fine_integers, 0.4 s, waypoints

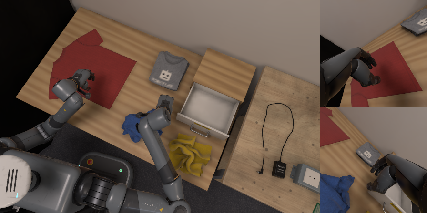R 482 -342 176, 0 0 -100, 100 -1 0, 33, tips 17 22 123, 26 71 125, 6 72 125, -15 73 121. L 517 45 164, 6 1 -100, -100 -7 -6, 33, tips 17 -22 124, 26 -71 125, 6 -72 124, -15 -72 121. Base. Camera 173 -415 1196, 29 8 -95, 26 -97 0
48225,-34175,17622,-22278,-22143,98,3291,1708,2213,12345,2576,7149,12475,560,7160,12457,-1488,7264,12120,51700,4465,16402,-22588,21126,-648,3349,1707,-2155,12377,2575,-7136,12470,560,-7172,12426,-1484,-7219,12110,0,0,0

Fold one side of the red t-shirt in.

51427,-26788,14317,-22192,-22229,-71,3369,1715,2150,12329,2576,7256,12493,560,7185,12465,-1532,7255,12124,51642,9812,13230,-22777,20323,-1118,3389,1713,-2116,12383,2542,-7165,12474,560,-7185,12420,-1528,-7208,12115,-3,0,-1
